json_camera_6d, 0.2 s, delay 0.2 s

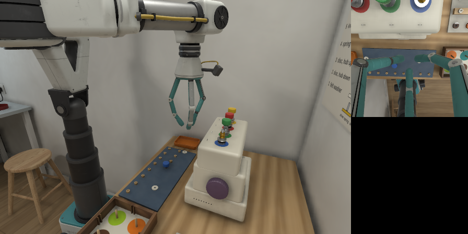R 38 21 591, 0 93 37, -81 22 -55, 23, tips 0 -18 200, 16 9 199, -16 9 199. Base. Camera 500, 1 -93 -36
{"arm": {"position": [0.038, 0.021, 0.591], "rotation": [0.589, 0.304, -0.749, -0.808, 0.217, -0.548], "gripper": 0.023, "thumb": [0.000, -0.018, 0.200], "index": [0.016, 0.009, 0.199], "middle": [-0.016, 0.009, 0.199]}, "base": [0.000, 0.000, 0.000]}

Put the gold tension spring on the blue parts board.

{"arm": {"position": [0.114, -0.002, 0.521], "rotation": [0.588, 0.302, -0.750, -0.809, 0.210, -0.550], "gripper": 0.023, "thumb": [0.000, -0.018, 0.199], "index": [0.016, 0.009, 0.199], "middle": [-0.016, 0.009, 0.199]}, "base": [0.000, 0.000, 0.000]}
